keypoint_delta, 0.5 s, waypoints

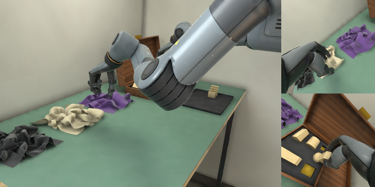R 143 308 1298, 8 100 -5, -85 10 52, 26, tips 16 25 124, 25 67 125, 6 67 125, -13 42 57. L -130 315 870, 0 100 2, 86 1 -51, 40, tips 17 -18 124, 26 -75 124, 6 -75 125, -13 -40 66. Base. Camera 1224, 1 34 94, 100 -4 0

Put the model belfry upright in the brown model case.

R432511540486503508511499493t501512498i499494499m500494498r500499501 L500500500504500497496500502t500500500i500500500m500500500r500500500 B500500500
